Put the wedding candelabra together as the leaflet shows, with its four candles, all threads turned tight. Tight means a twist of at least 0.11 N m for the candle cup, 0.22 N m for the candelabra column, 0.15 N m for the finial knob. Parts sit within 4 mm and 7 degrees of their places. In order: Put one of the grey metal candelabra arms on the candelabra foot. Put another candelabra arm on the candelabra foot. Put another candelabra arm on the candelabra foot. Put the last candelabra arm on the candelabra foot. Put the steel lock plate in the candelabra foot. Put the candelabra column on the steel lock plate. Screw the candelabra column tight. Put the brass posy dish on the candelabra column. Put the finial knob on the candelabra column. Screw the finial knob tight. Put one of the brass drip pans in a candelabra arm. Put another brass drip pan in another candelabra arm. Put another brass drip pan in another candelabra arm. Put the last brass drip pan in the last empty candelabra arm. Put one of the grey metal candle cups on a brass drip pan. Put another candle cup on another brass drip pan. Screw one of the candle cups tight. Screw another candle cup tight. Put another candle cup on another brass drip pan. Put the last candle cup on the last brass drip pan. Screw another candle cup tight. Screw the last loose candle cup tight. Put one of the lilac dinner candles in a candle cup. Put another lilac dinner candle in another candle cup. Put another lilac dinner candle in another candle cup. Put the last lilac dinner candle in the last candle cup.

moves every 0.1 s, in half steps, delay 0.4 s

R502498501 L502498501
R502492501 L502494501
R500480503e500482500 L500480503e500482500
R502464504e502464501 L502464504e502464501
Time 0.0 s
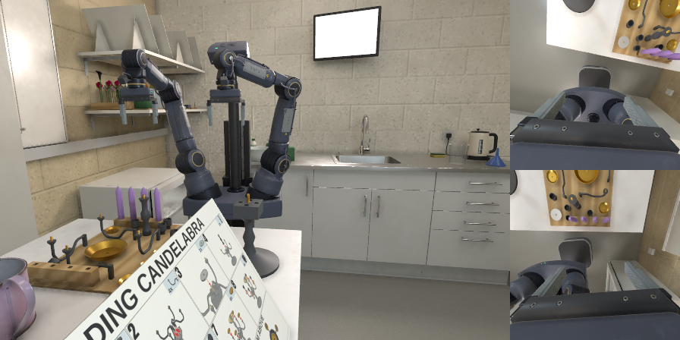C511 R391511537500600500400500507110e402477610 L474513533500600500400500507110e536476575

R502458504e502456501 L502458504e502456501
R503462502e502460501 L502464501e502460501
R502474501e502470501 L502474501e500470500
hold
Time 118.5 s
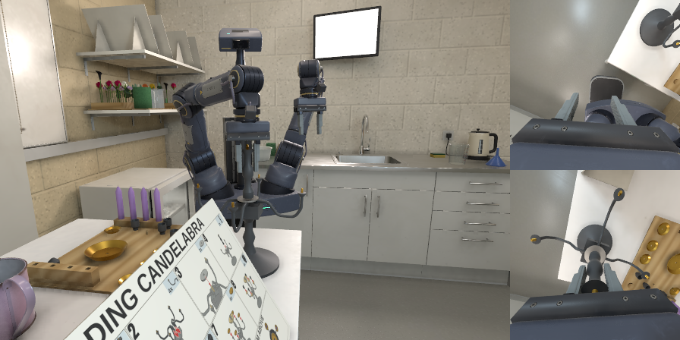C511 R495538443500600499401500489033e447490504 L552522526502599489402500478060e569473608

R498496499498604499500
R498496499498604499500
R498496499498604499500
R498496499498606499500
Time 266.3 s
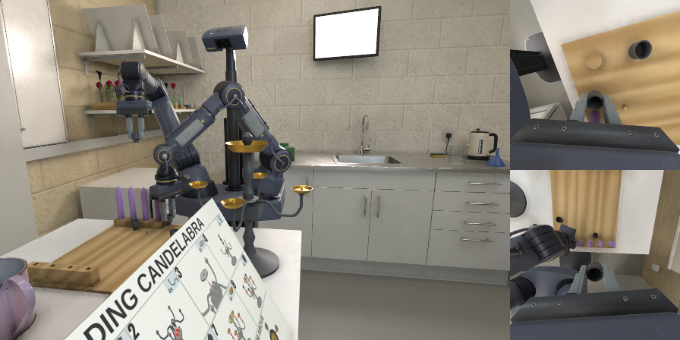C511 R395523516501599489400501500028e388475600 L423592503500600500452500412028e479484525

R554510455500430503500 L587432497501474498500
R554510455500430503500 L588434496500474500500
R554510455500430500500 L587434497500474500500
R554510455500430500500 L587434497501474498500
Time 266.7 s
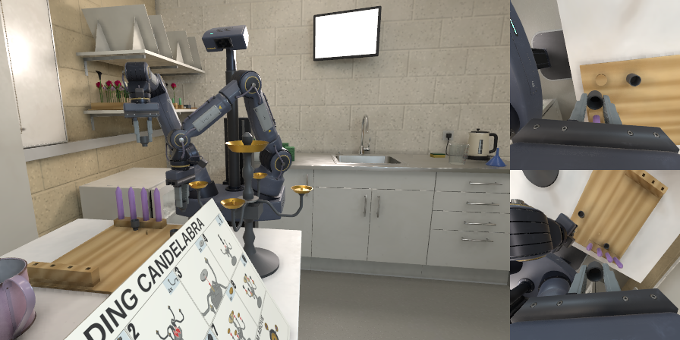C511 R406525506505600492412500452028e391471588 L438579502499600499467499406028e496474530

R552510453500430503500 L586432496501474498500
R551510455499432504500 L587434495501474498500
R552510453499430502500e538500439 L588434493500472497500
R552510453499430502500 L588436489498472499500
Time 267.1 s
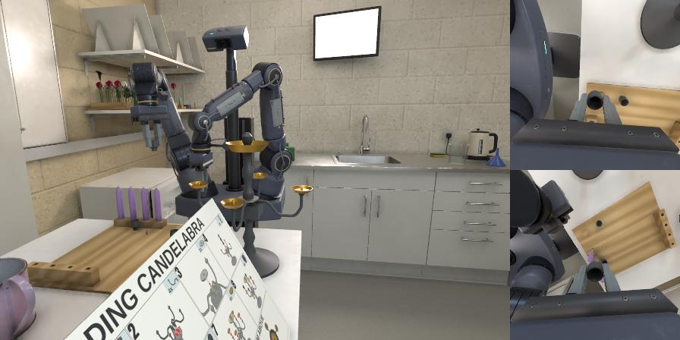C511 R417528496507600496449500414028e397468575 L456565501499600500486499401028e515468537

R551510455498432503500 L588440479500474500500
R549512454499432502500 L586448467501474498500
R548510453499432502500 L582458452501474498500
R548510453497430500500 L578468437500474497500
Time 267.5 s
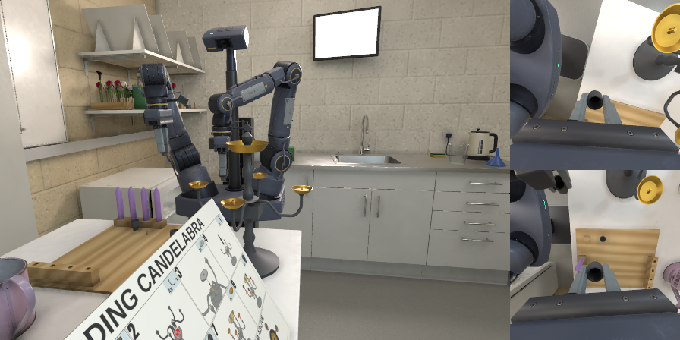C511 R428530485506600500499500400028e405468561 L475550499499600500506500400028e533466545

R548510456497430500500 L571478425500474497500
R549512454496432502500 L564488418498474499500
R549510454496432502500 L559496415498474499500
R549510454497432500500 L558498414498474499500
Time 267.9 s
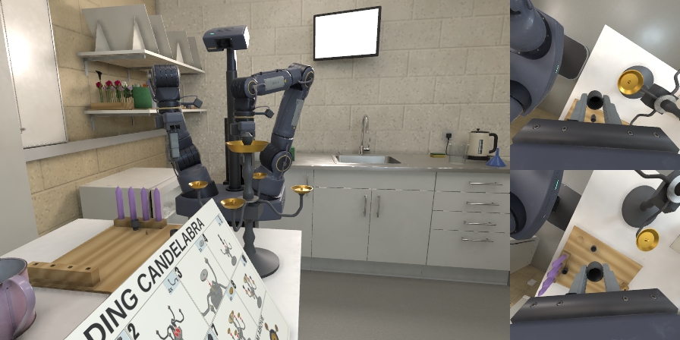C511 R439533475503600502549501413028e412470547 L494539492499600500526500403028e545468550

R546510454497434500500 L557498411500474500500
R544510458497438500500 L557498411500474500500
R533508470497452500500 L557498411498474499500
R523504482498470499500 L556498412498474499500
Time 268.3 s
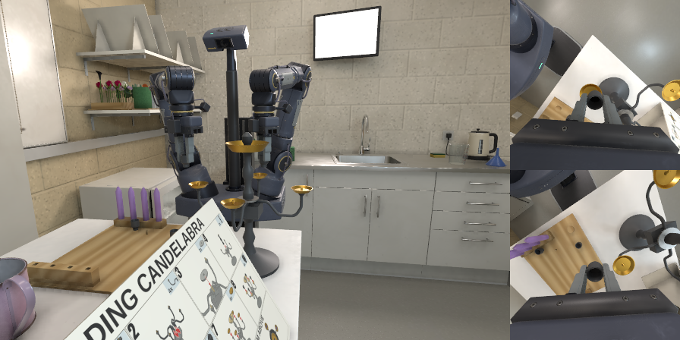C511 R450535464501600502586500449028e418475535 L509537474500600500544500410028e540468545

R510498492498486499500 L553498420498476499500
L546498430497480500500
L532498451497486500500
L518498471498490499500
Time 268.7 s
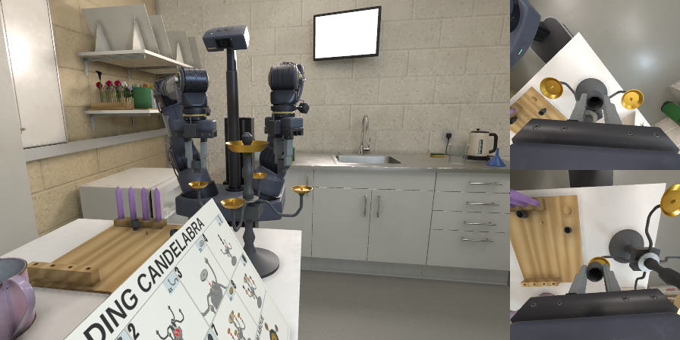C511 R460538455499600501600501491028e424482525 L521536455500600501561501421028e532470532

L506498487
L501498498
R498500503
hold
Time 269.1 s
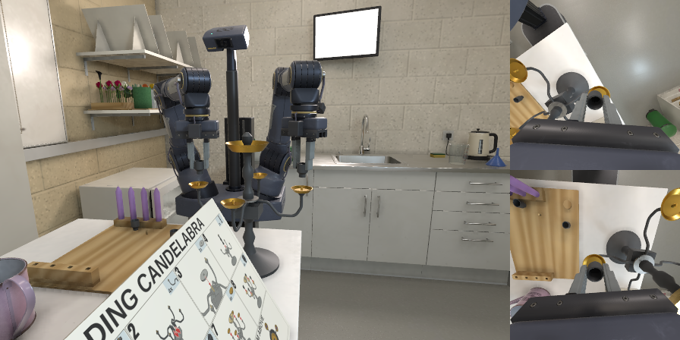C511 R461538453500600500600500497028e425483523 L532537439499600500572501431028e528475518

hold
hold
R498498503500498500500 L497498505
R495498504 L495498504
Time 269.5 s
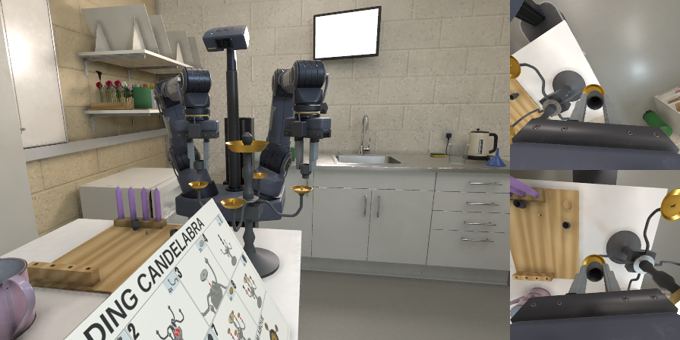C511 R461538454500600500600500497028e425483523 L533537437500600500574500432028e528476516

L495498504
hold
hold
hold
hold
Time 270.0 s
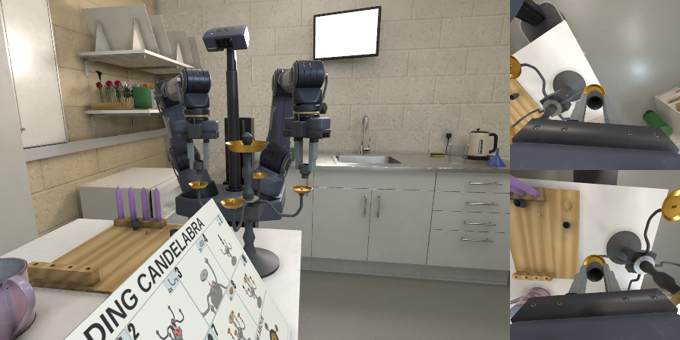C511 R461538454500600500600500498028e425483523 L532537438500600500574500432028e528476516

R498498503
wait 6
R499500502
R498500499 L497498500
R498502496 L494500498
R498504496 L492504497
R498504496 L492504497
R498504496 L493504495
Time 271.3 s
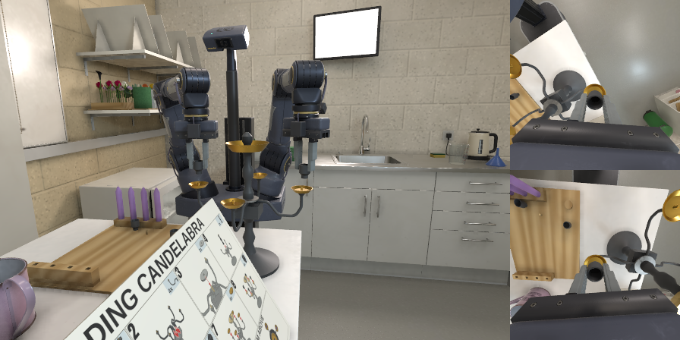C511 R460538454500600500600500498028e424483523 L532537438500600500574500432028e528476516

R496506495 L493504495
R497508493 L492504497
R498508496 L494506498
R500508500 L497508500
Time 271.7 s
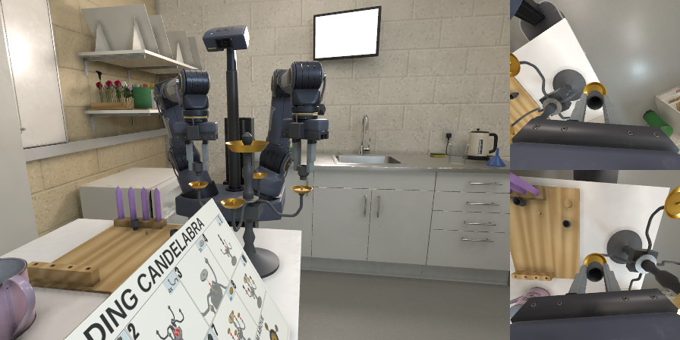C511 R460539452500600500600500498028e425484522 L531537436500600500574500432028e527477515

R499508502498500499500 L498508503
R498508503 L498508503
R498508503 L498508503
R498510503 L500510503
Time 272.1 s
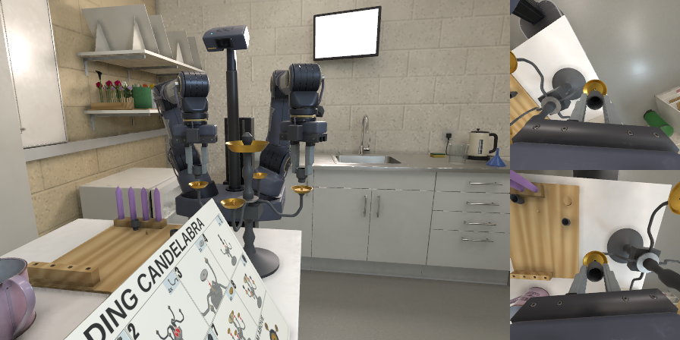C511 R460541451500600500600500498028e425485521 L530539435500600500574500432028e526478514

R499510502 L500508503
R499508504 L499508502
R499508504 L498508503
R498506503 L498506503
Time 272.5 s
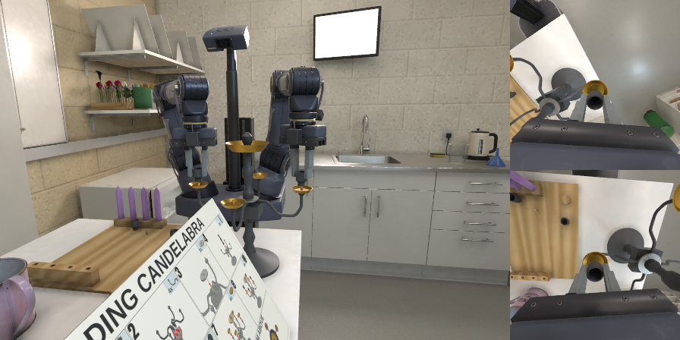C511 R460543451500600500600500498028e424485521 L530541435500600500574500432028e526478514

L498502503
R498498503 L498498503
hold
hold
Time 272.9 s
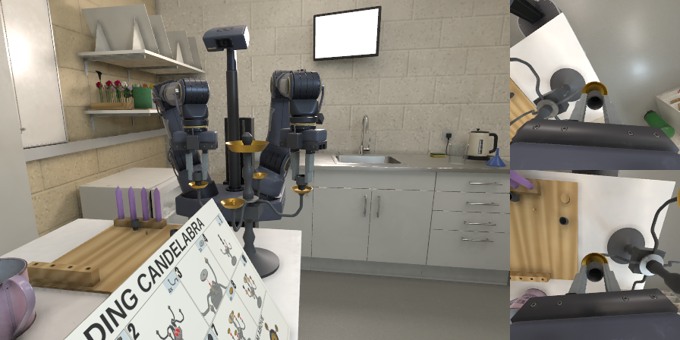C511 R460545450500600499600500498028e424485521 L530544435500600500574500432028e526478514

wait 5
L497500505
L497502505
hold
hold
R498498503500546500500 L495504504500542500500
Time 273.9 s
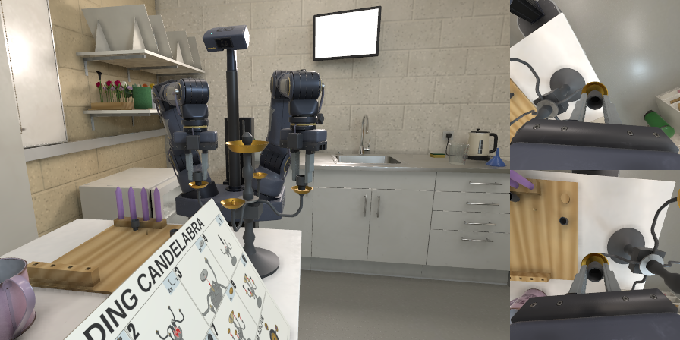C511 R460545450500600499600500498028e424485521 L530544435500600500574500432028e526478514

R498498503501592498500 L495502504501586498500
R498498503501608498500 L495502504501604498500
R498498503500608500500 L495502504500604500500
R498498503501608498500 L495502504500604500500
R498498503501612498500 L495502504502608501500
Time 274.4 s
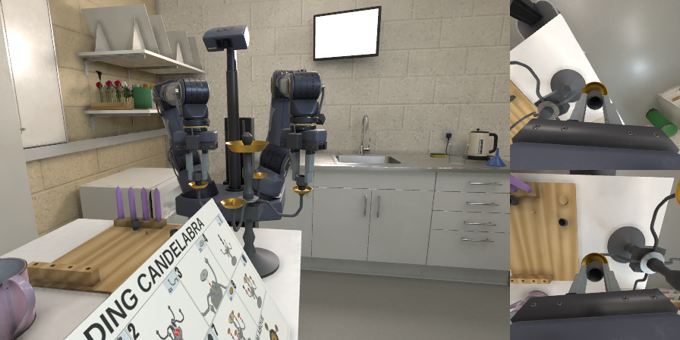C511 R460545450500600499599500485028e425485521 L530544435500600500565500424028e527478514

R498498503500610500500 L495502504502606501500
R498498503500610500500 L495502504500606500500
R498498503501608498500e525498506 L495502504500604500500
R498498503500612500500 L495502504502608501500
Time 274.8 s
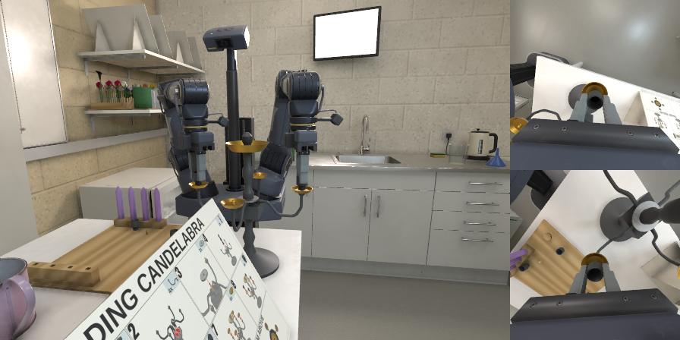C511 R460545450500600500557500418028e428484523 L530544435500600499495500400028e531478514

R498498503502612501500 L495502504503608500500
R498498503501610498500 L495502504501606498500
R498498503500608500500 L497502505500604500500
R498498503501610498500 L497502505500606500500
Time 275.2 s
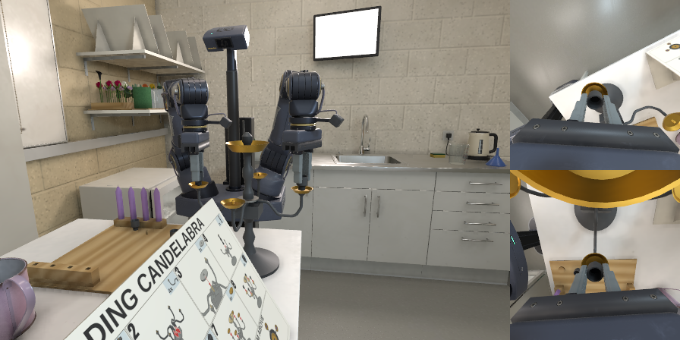C511 R460545450500600500479500402028e433483525 L530544435500600499426500432028e535479514

R498498503501610498500 L495502504501604498500
R498498503501608498500 L495502504501604498500
R498498503501610498500 L496502502501606498500
R498498503501608498500e530508502 L496502502500604500500
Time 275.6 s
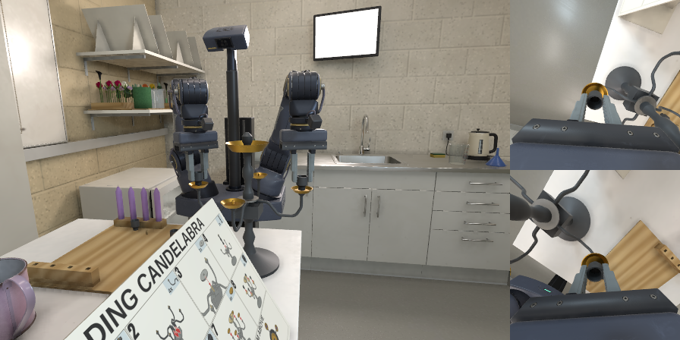C511 R460545451500600500413500450028e438482526 L530544435500600500400500505028e538479514

R498498503501608498500 L496502502500604500500
R498498503500610500500 L497502505500606500500
R496498502500608500500 L495502504500604500500
R496498502500610500500 L496502502500606500500
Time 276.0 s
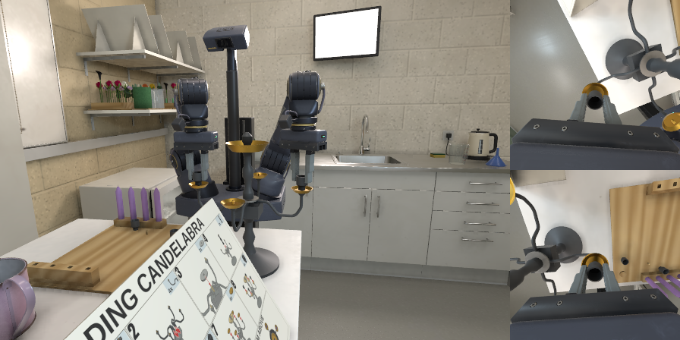C511 R460545451500600500405500530028e442483527 L530544435500600500432500573028e541481513

R496498502500610500500 L496502502500606500500
R498498503500610500500 L496502502500606500500
R498498503500610500500 L497502505500606500500
R498498503500602500511 L497502505500598500510
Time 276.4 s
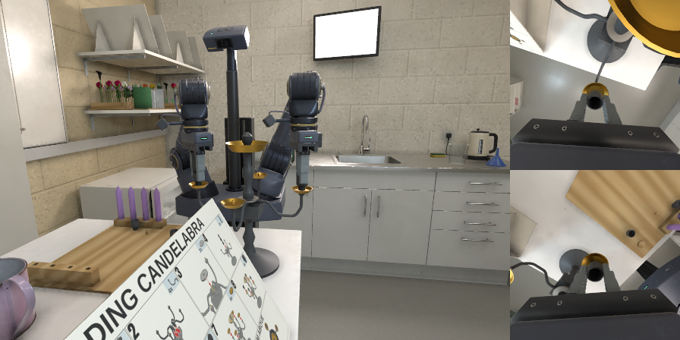C511 R460545451500600500456500590028e448484528 L530544435500600500503500600028e544482513

R498498503500566500500 L495502504500564500500
R498498503500524500500 L496502502
hold
R498498503
